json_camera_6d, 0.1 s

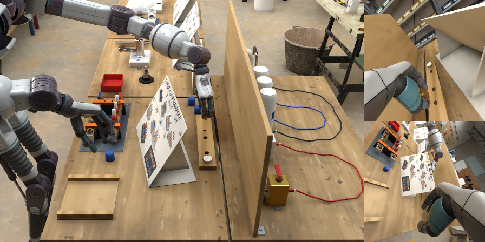R -266 69 1408, 37 89 26, 56 -44 70, 36, tips 21 30 153, 30 86 155, 5 87 155. L 99 -39 1952, 5 84 55, -27 -52 81, 23, tips 21 -36 153, 30 -78 155, 5 -81 154. Base. Camera 1185, 1 -83 -56
{"right": {"position": [-0.266, 0.069, 1.408], "rotation": [-0.739, 0.119, 0.663, 0.561, -0.436, 0.704], "gripper": 0.036, "thumb": [0.021, 0.030, 0.153], "index": [0.030, 0.086, 0.155], "middle": [0.005, 0.087, 0.155]}, "left": {"position": [0.099, -0.039, 1.952], "rotation": [-0.961, 0.190, -0.201, -0.272, -0.516, 0.812], "gripper": 0.023, "thumb": [0.021, -0.036, 0.153], "index": [0.030, -0.078, 0.155], "middle": [0.005, -0.081, 0.154]}, "base": [0.000, 0.000, 0.000]}

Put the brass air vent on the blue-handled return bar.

{"right": {"position": [-0.266, 0.068, 1.408], "rotation": [-0.739, 0.119, 0.663, 0.562, -0.435, 0.704], "gripper": 0.036, "thumb": [0.021, 0.030, 0.153], "index": [0.030, 0.086, 0.155], "middle": [0.005, 0.086, 0.155]}, "left": {"position": [0.095, -0.083, 1.921], "rotation": [-0.950, 0.273, -0.150, -0.265, -0.455, 0.850], "gripper": 0.009, "thumb": [0.023, -0.048, 0.150], "index": [0.029, -0.068, 0.152], "middle": [0.006, -0.079, 0.153]}, "base": [0.000, 0.000, 0.000]}
